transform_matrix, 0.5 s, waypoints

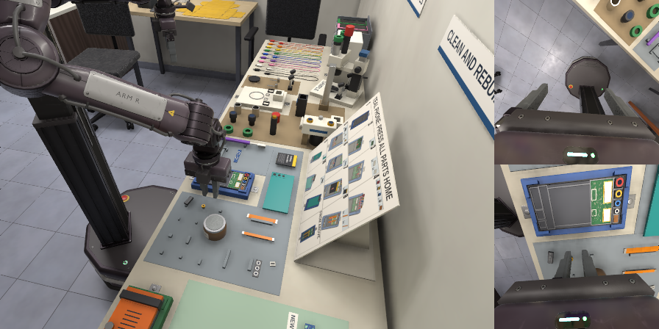R 281 -389 47, 0 0 -100, 85 -53 0, 20. L 268 148 237, 0 0 -100, 0 -100 0, 110. Base. Camera 200 -932 652, 24 70 -68, 95 -31 2
right matrix: 0.532 0.847 0.003 0.281 0.847 -0.532 0.001 -0.389 0.003 0.001 -1.000 0.047; gripper: 0.020
left matrix: 1.000 0.000 -0.002 0.268 0.000 -1.000 0.001 0.148 -0.002 -0.001 -1.000 0.237; gripper: 0.110
base: 0.000 0.000 0.000

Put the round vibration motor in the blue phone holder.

right matrix: 0.532 0.847 0.001 0.256 0.847 -0.532 0.001 -0.400 0.001 0.000 -1.000 0.035
left matrix: 1.000 0.000 -0.003 0.268 0.000 -1.000 0.000 0.148 -0.003 0.000 -1.000 0.237
